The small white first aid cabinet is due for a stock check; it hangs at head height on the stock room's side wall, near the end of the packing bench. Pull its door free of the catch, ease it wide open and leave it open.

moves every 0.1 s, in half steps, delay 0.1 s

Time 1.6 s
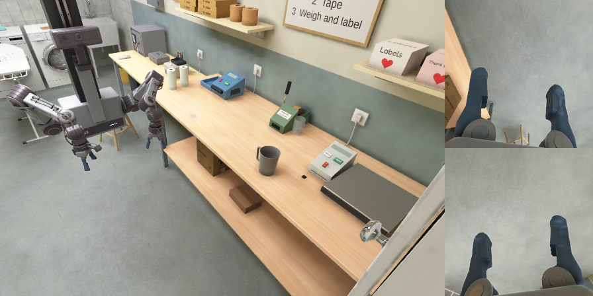C537 R350709486510600498504497400072e290629506 L421709523493599488403490478072e415640587

hold
R500498500 L500498500
R500492500e500492500 L500492500e500492500
R500484500e500484500 L500484500e500484500
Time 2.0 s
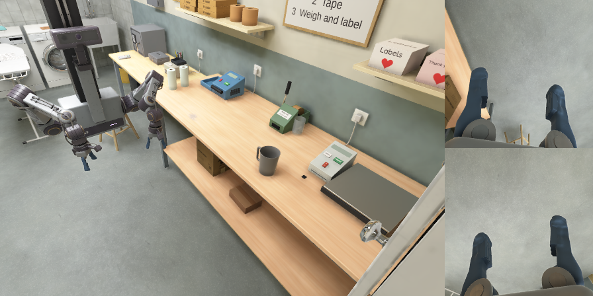C537 R350709486510600498504497400072e290629506 L421709523493599488403490478072e415640587

R500474500e500472500 L500474500e500472500
R500464500e500462500 L500464500e500464500
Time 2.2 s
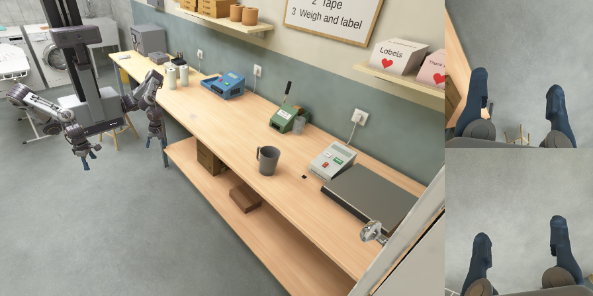C537 R350707486510600498504497400072e290628506 L421707523493599488403490478072e415639587

R500454500e500454500 L500454500e500454500
R500444500e499448502 L500444500e500446500
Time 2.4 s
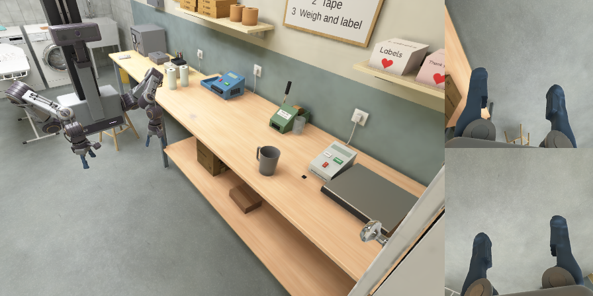C537 R350705486510600498504497400072e290626506 L421705523493599488403490478072e415637587

R500436500e498442503 L500436500e497442500
R500432500e498440503 L500432500e497438500
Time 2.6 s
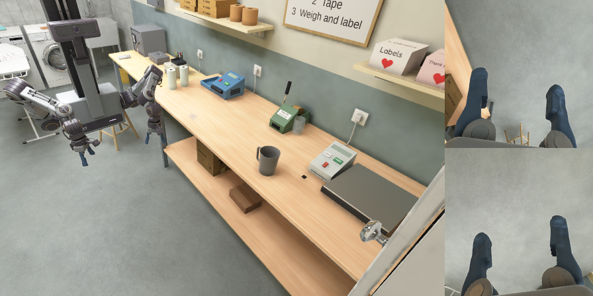C537 R350700486510600498504497400072e290622506 L421700523493599488403490478072e414633587

R500434500e498440503 L500434500e497438500
R500438500e499440502 L500438500e498440499
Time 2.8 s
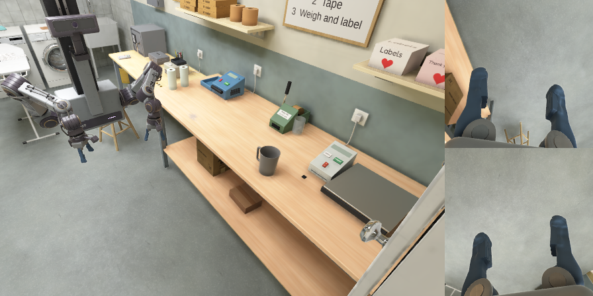C537 R350695486510600498504497400072e290617506 L421695523493599488403490478072e414628587

R500442500e500442500 L500442500e500442500
R500442500e500442500 L500442500e500442500
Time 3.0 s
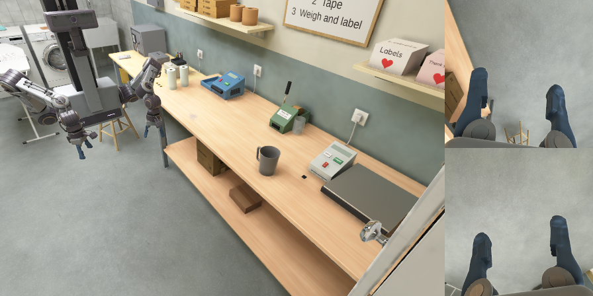C537 R350690486510600498504497400072e290612507 L421690523493599488403490478072e414623587

R500442500e500442500 L500442500e500442500
R500444500e501442498 L500444500e500442500
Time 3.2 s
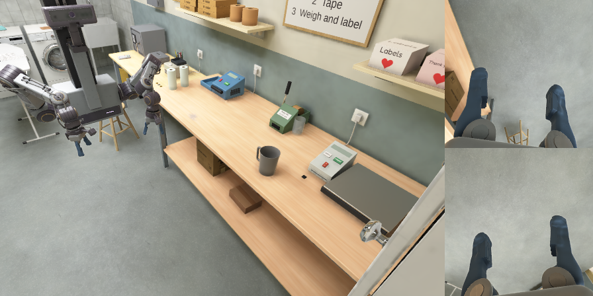C537 R350685486510600498504497400072e290608507 L421685523493599488403490478072e414619587

R500442500e500442500 L500442500e500442500
R500444500e501442498 L500444500e500442500
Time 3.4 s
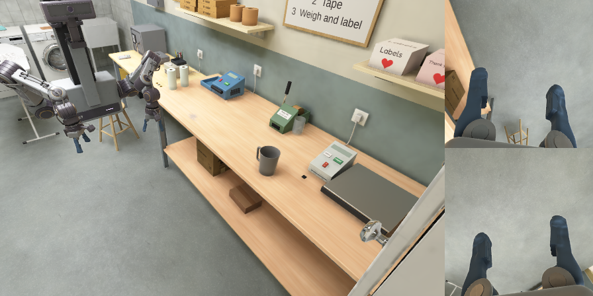C537 R350681486510600498504497400072e290603507 L421681523493599488403490478072e414614587

R500440500e500442500 L500442500e500442500
R500442500e500442500 L500442500e500442500
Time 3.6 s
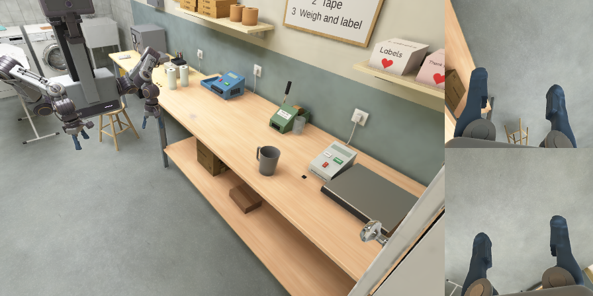C537 R350676486510600498504497400072e290599506 L421676523493599488403490478072e414610587

R500444500e500442500 L500442500e500442500
R500442500e500442500 L500440500e500442500
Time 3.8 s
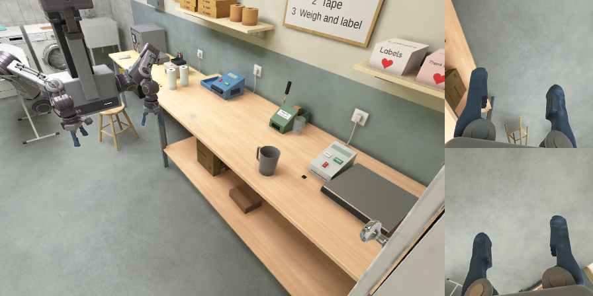C537 R350672486510600498504497400072e290594506 L421672523493599488403490478072e414605587

R500442500e500442500 L500442500e500442500
R500442500e501442498 L500444500e500442500
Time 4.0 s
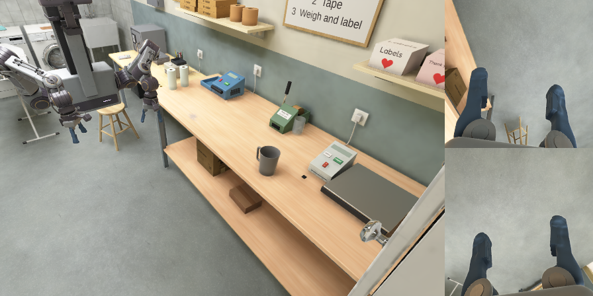C537 R350667486510600498504497400072e290590506 L421667523493599488403490478072e414601587

R500442500e500442500 L500442500e500442500
R500444500e500442500 L500442500e500442500
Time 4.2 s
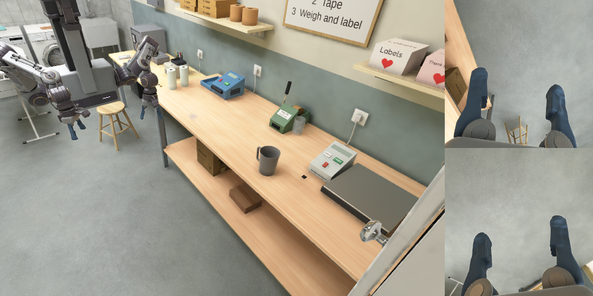C537 R350663486510600498504497400072e290585507 L421663523493599488403490478072e414596587

R500442500e500442500 L500440500e500442500
R500442500e500442500 L500444500e500442500
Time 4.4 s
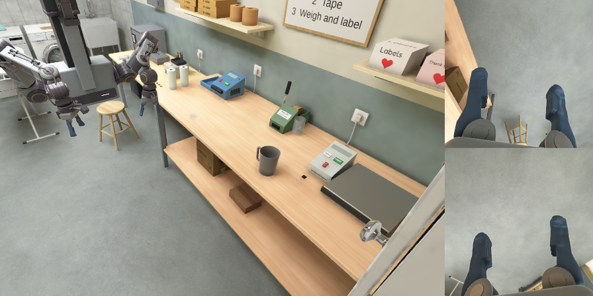C537 R350658486510600498504497400072e290581506 L421658523493599488403490478072e414592587

R500442500e500442500 L500442500e500442500
R500442500e500442500 L500442500e500442500
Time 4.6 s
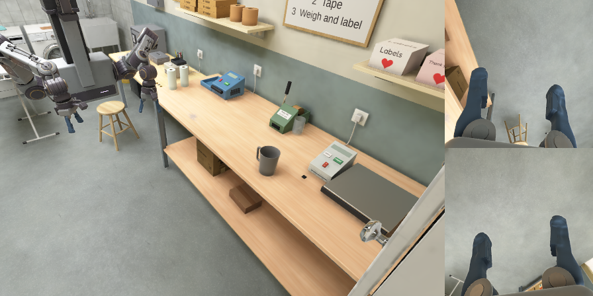C537 R350654486510600498504497400072e290576506 L421654523493599488403490478072e414587587

R500442500e500442500 L500442500e500442500
R500442500e500442500 L500442500e500442500
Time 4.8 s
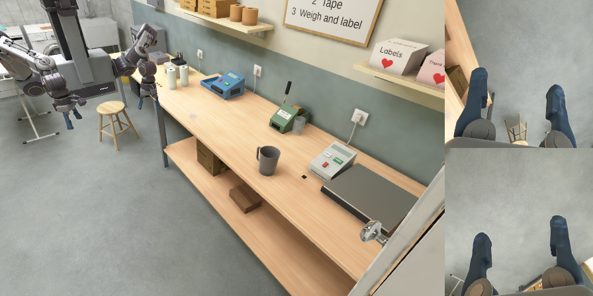C537 R350649486510600498504497400072e290572507 L421649523493599488403490478072e414583587

R500442500e500442500 L500442500e500442500
R500444500e501442498 L500444500e501444498
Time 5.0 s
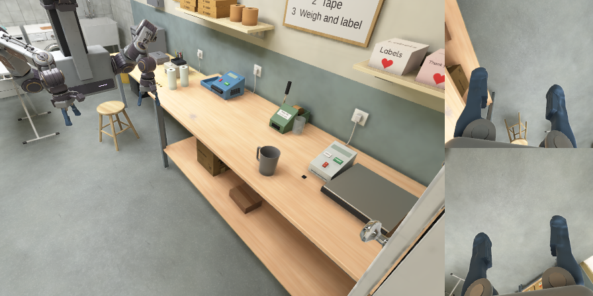C537 R350645486510600498504497400072e290567507 L421645523493599488403490478072e414578587

R500442500e500442500 L500442500e500442500
R500442500e500442500 L500442500e500442500
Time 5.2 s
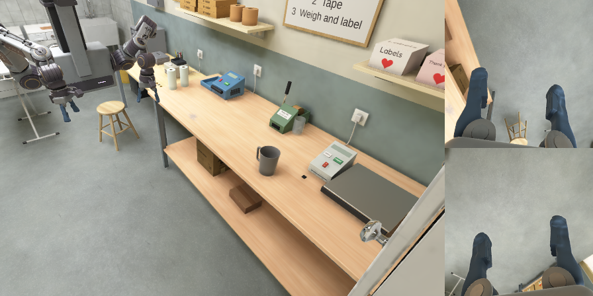C537 R350640486510600498504497400072e290563507 L421640523493599488403490478072e414574587

R500442500e500442500 L500442500e500442500
R501442498e500442500 L500442500e500442500
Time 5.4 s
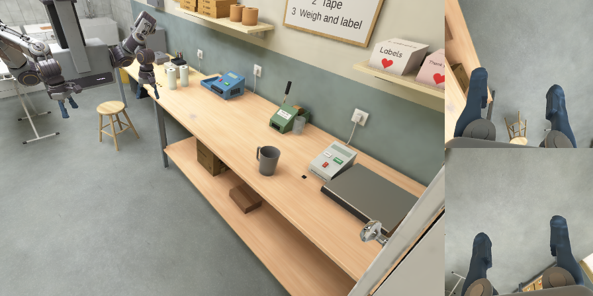C537 R350636486510600498504497400072e290558506 L421636523493599488403490478072e414569587

R501446498e501444498 L500446500e501444498
R500454500e504446495 L500454500e504448498
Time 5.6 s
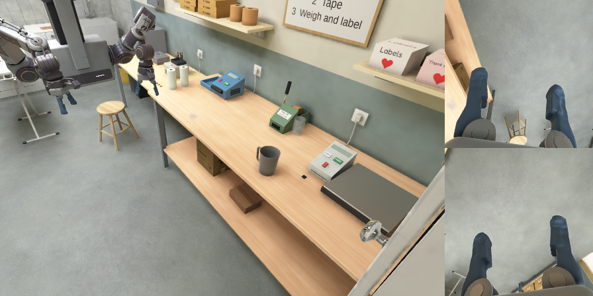C537 R350631486510600498504497400072e290554506 L421631523493599488403490478072e414565587

R500462500e504452495 L500464500e506454499
R500472500e502466497 L500474500e504466498
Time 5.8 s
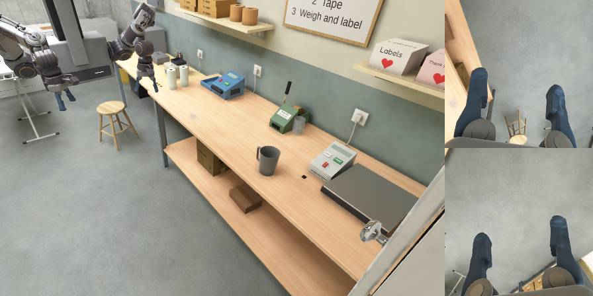C537 R350628486510600498504497400072e290549506 L421627523493599488403490478072e414560587

L500484500
hold
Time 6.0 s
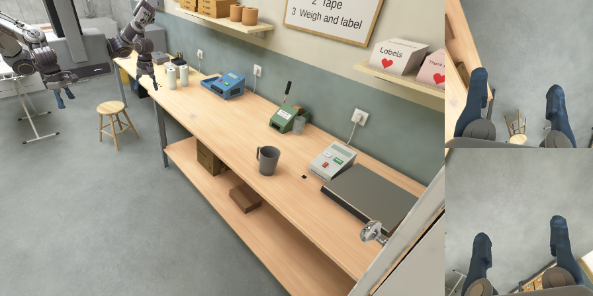C537 R350625486510600498504497400072e290546506 L421626523493599488403490478072e415557587

hold
hold
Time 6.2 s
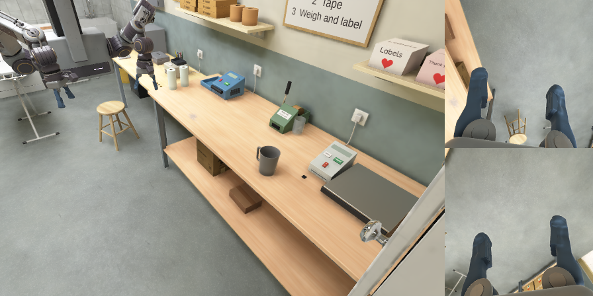C537 R350625486510600498504497400072e291545506 L421625523493599488403490478072e415556587

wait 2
B502501500
B506502499
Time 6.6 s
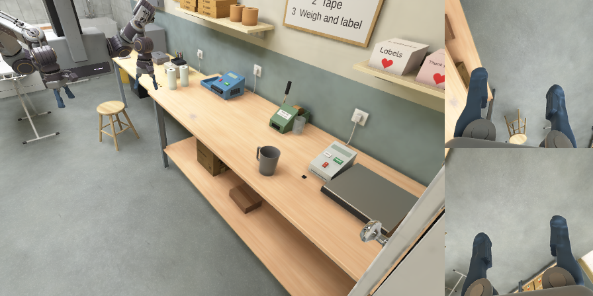C537 R350625486510600498504497400072e291545506 L421625523493599488403490478072e415556587

B512504497
B519506496
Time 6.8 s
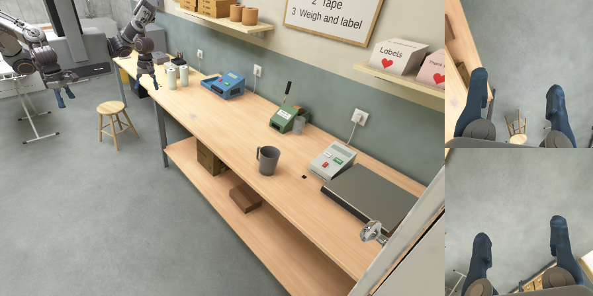C537 R351625485510600498504497400072e291545505 L422625522493599488403490478072e415556586

B525508494
B530509493
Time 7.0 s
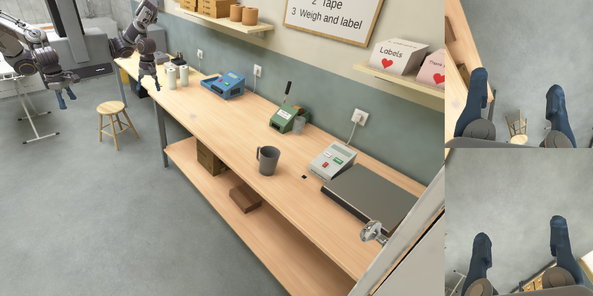C537 R354625483510600498503497400072e294545503 L426625519493599488403490478072e418556583

B535511492
B541512491
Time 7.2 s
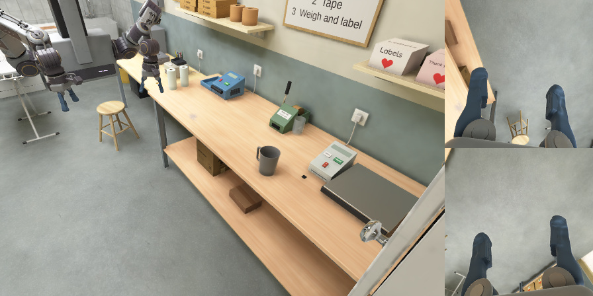C537 R359625478510600498502497400072e298545500 L430625513493599488403490479072e424556579

B546514490
B551516489
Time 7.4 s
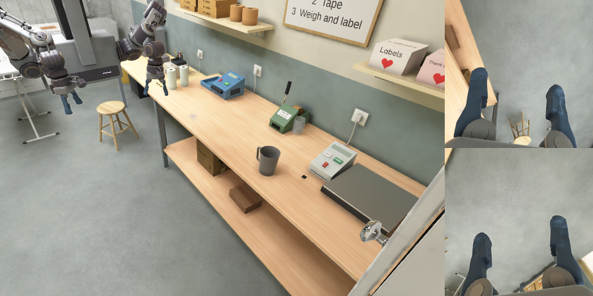C537 R365625472510600497501497400072e304545495 L437625507492599488402490481072e431556573

B555517488
B559518487
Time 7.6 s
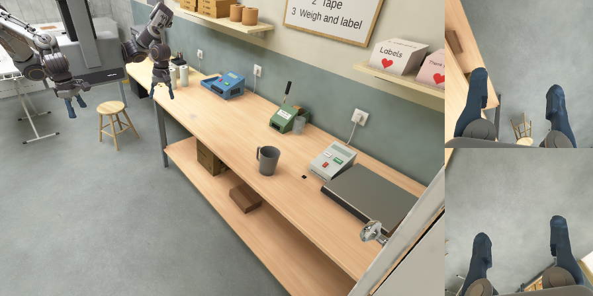C537 R372625465510600497499497400072e312545489 L445625498492599488402490482072e439556565

B562519487
B565520486
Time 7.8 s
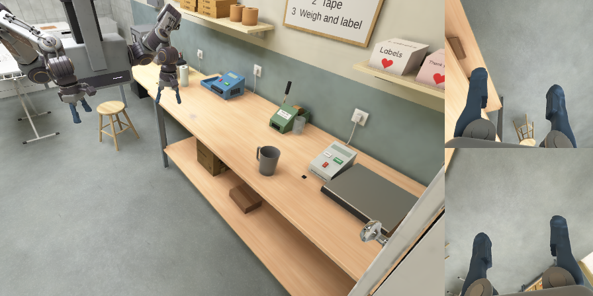C537 R381625457509600497497497400072e320545482 L454625488492599489402490484072e449556555

B568521485
B570521484
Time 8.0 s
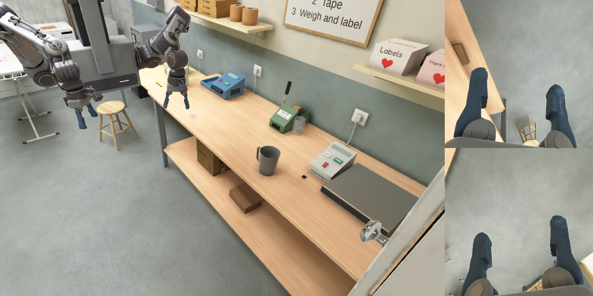C537 R390625447509600497495497400072e330545474 L464625477492599489401490486072e460556544

B572522484
B573522484
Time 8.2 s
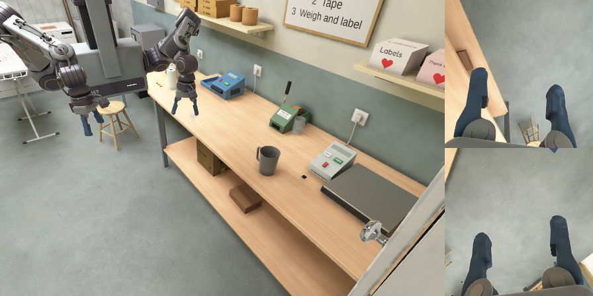C537 R399625437509599497493497400072e340545465 L474625465492599489401490489072e472556532

B574522484
B574522484
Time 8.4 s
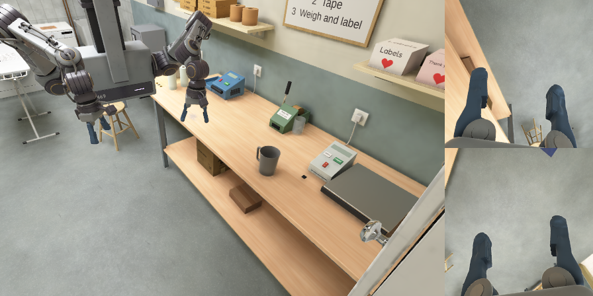C537 R409625426509599496491497400072e350545456 L485625452491599489401490491072e483556520

B573522484
B572522484
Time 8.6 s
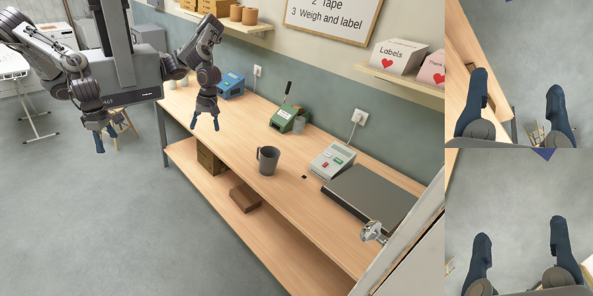C537 R418625414509600496488497401072e360545445 L494625439491599489401490493072e495556507

B571522484
B570521485
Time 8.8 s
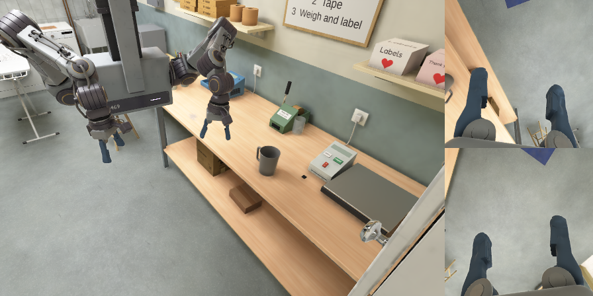C537 R427625403509600496486497401072e370545436 L504625426491599490401490495072e506556493

B568521486
B565520486
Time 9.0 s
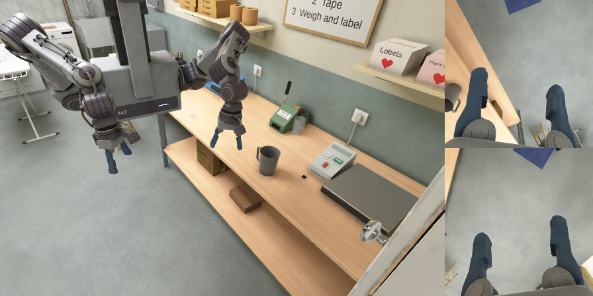C537 R436625392509600496484497401072e379545426 L513625413491599490401490498072e517556480

B561519486
B557517487
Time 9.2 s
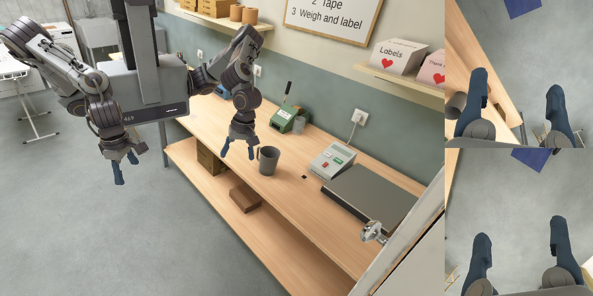C537 R443625381509599496482497402072e388545416 L521625401490599490400490500072e526556468

B553516488
B549515490
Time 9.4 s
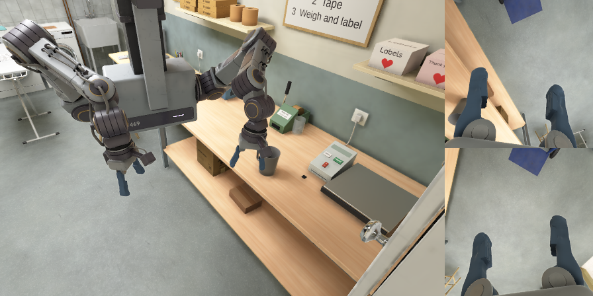C537 R450625372509600496480497402072e395545408 L528625391490599490400490501072e534556457

B544514491
B539512491
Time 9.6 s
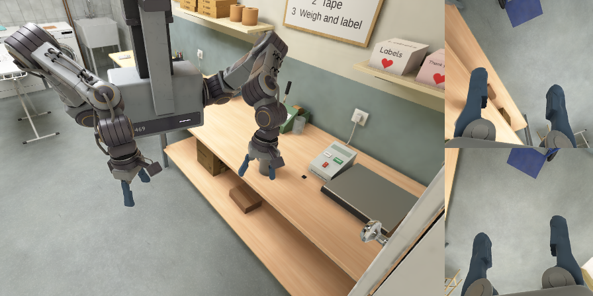C537 R455625364509600495479497402072e401545400 L533625382490599490401490503072e541556447

B534510492
B529509494
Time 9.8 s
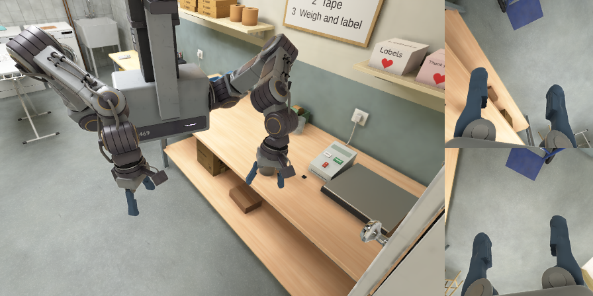C537 R459625358509600495477497403072e406545394 L537625374490599490401490504072e547556439

B523507495
R499500502 B517505496
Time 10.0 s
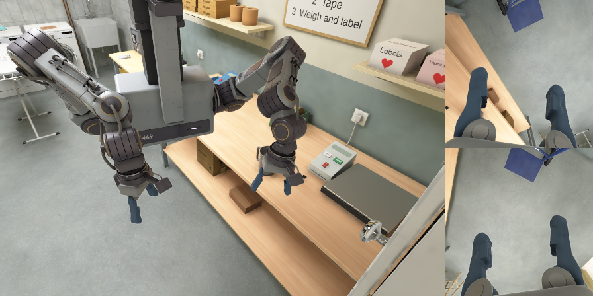C537 R462625353509600495477497403072e409545389 L541625369490599490401490505072e551556433

B510503498
B504502499
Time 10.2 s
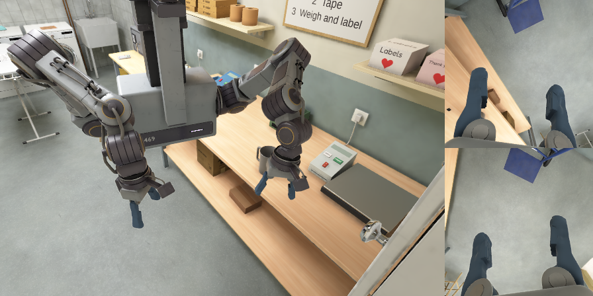C537 R463625350509600495476497403072e412545387 L542625366490599490401490506072e553556430

hold
hold
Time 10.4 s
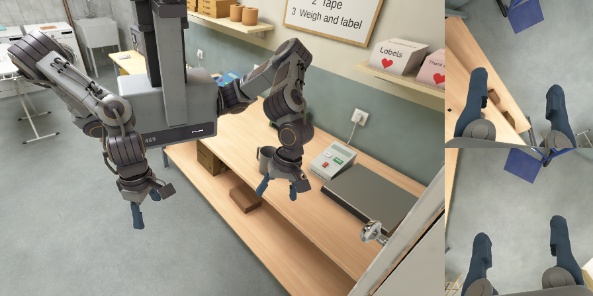C537 R464625350509600495476497403072e412545386 L543625365490599491401490506072e554556429

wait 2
E507505
E528521
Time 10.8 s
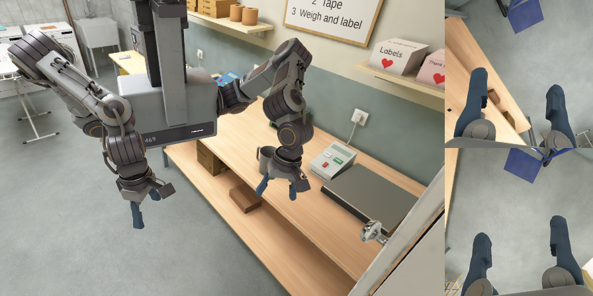C537 R464625350509600495476497403072e412545386 L542625366490599490401490506072e554556429

E561545
E595570
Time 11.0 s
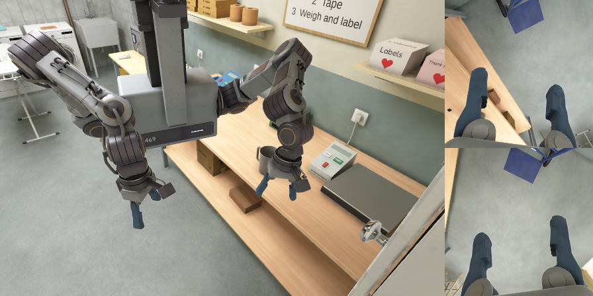C537 R464625350509600495476497403072e412545386 L542625366490599490401490506072e554556429

E619589
E628596
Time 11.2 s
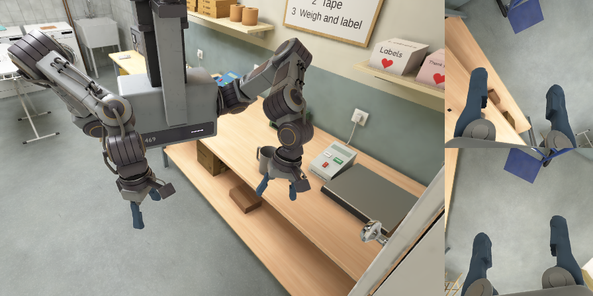C537 R464625350509600495476497403072e412545386 L543625366490599490401490506072e554556429

E619589
E594570
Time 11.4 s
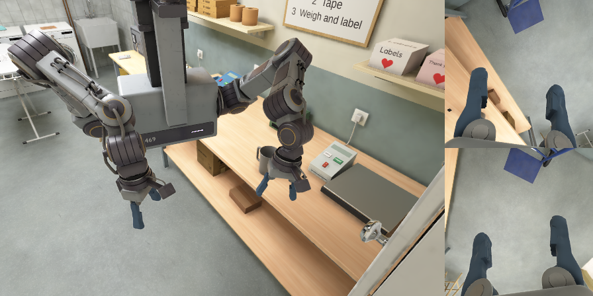C537 R464625350509600495476497403072e412545386 L543625365490599490401490506072e554556429

E558543
hold
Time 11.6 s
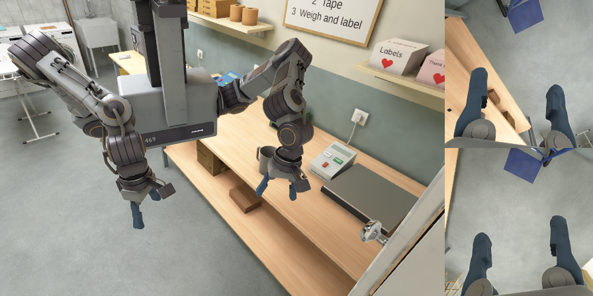C537 R464625350509600495476497403072e412545386 L543625366490599490401490506072e554556429

hold
hold
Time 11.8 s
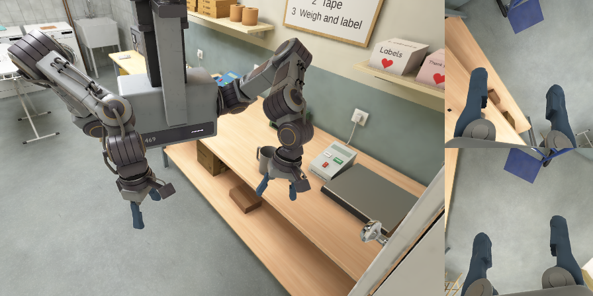C537 R464625350509600495476497403072e412545386 L543625366490599490401490506072e554556429

hold
hold
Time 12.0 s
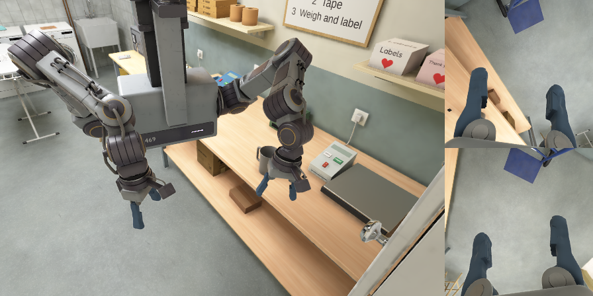C537 R464625350509600495476497403072e412545386 L543625365490599490401490506072e554556429

hold
L500480489492506488480
L500462476484512474500
L500444465477518464500
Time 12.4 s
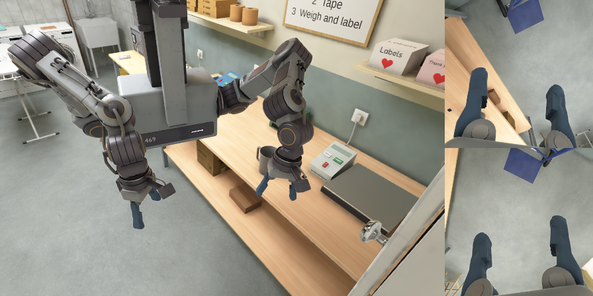C537 R464625350509600495476497403072e412545386 L543624365490599490401491506072e554556429

L501438462476520460500
L500436461475520459500
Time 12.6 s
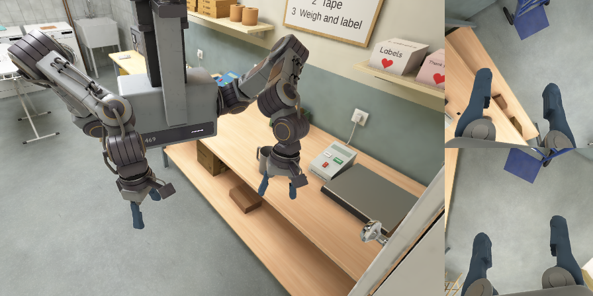C537 R464625350509600495476497403072e412545386 L543621363499599485401500511059e550553429

L502436460474520457500
L501436458474520457500
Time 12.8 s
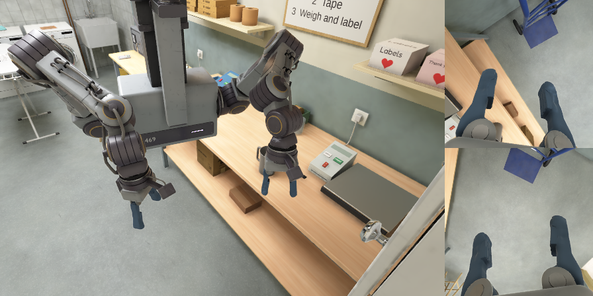C537 R464625350509600495476497403072e412545386 L543616360508597478402512516052e546551430

L502436455474522457500
L502436455475522459500
